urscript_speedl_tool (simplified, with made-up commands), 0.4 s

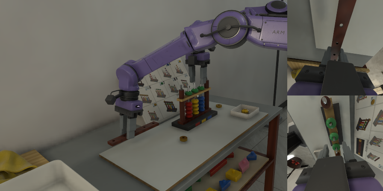R 218 270 1055, -1 100 0, -68 0 73, 46. L -87 369 776, -14 98 -11, 66 1 -75, 27. Base. Camera 466, -2 29 96, 100 8 0

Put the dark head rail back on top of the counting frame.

right: speedl(in_tool([-0.160, 0.000, -0.029, -0.01, 0.00, -0.14]), a=5)
right: rq_move(131)
left: speedl(in_tool([-0.018, 0.000, -0.220, 0.00, 0.00, 0.00]), a=5)
left: rq_move(255)
set_base([0.000, 0.000, 0.000])
